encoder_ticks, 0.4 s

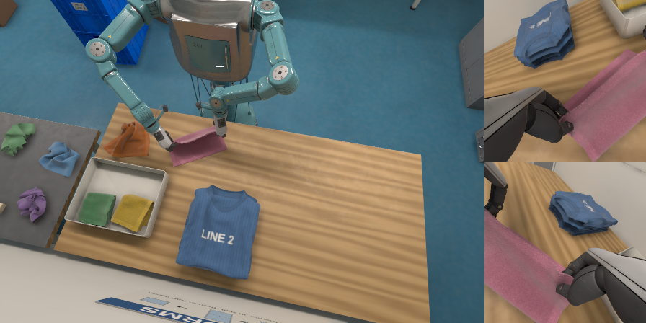R joints 88 32 -106 84 85 -42 25, 522 -106 866, -29 5 -96, 81 54 -21, 0, tips 17 44 122, 22 55 125, 5 51 123. L joints 97 27 -118 112 64 -68 126, 413 91 870, -30 -26 -92, -80 -46 39, 0, tips 16 -46 122, 21 -56 125, 3 -53 124. Torso joints 325. Base. Camera 980 336 1982, -36 -8 -93, -20 98 -1
3045,2414,841,3004,3014,1572,2331,0,17,44,122,22,55,125,5,51,123,3157,2353,700,3324,2778,1277,3482,0,16,-46,122,21,-56,125,3,-53,124,325,0,0,2048

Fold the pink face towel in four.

2995,2310,866,2818,3092,1542,2212,0,20,73,105,19,32,113,5,42,118,3119,2358,682,3236,2771,1337,3416,0,20,-75,105,20,-31,113,5,-44,119,327,0,0,2048
